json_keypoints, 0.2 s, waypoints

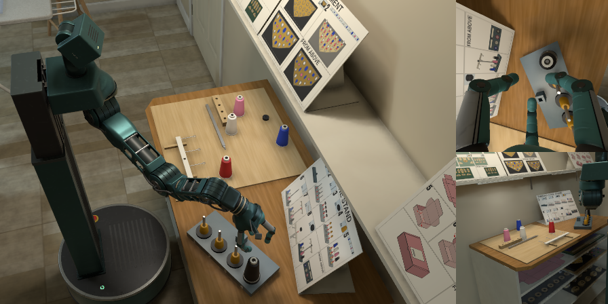R 472 -549 178, 24 -19 -95, -85 42 -30, 54, tips 0 -35 152, 31 18 152, -30 18 153. Base. Camera 119 -1258 1440, 22 64 -74, 96 -29 4
{"arm": {"points": [443.6, -526.8, 291.9, 503.9, -564.6, 188.5, 441.0, -533.3, 166.6], "thumb": [0.0, -34.9, 152.4], "index": [30.6, 17.6, 152.3], "middle": [-30.5, 17.6, 152.7]}, "base": [0.0, 0.0, 0.000]}

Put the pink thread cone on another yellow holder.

{"arm": {"points": [454.3, -475.1, 306.0, 517.7, -508.7, 203.0, 451.2, -484.9, 180.9], "thumb": [0.0, -34.8, 152.3], "index": [30.5, 18.0, 152.3], "middle": [-30.2, 17.0, 152.6]}}
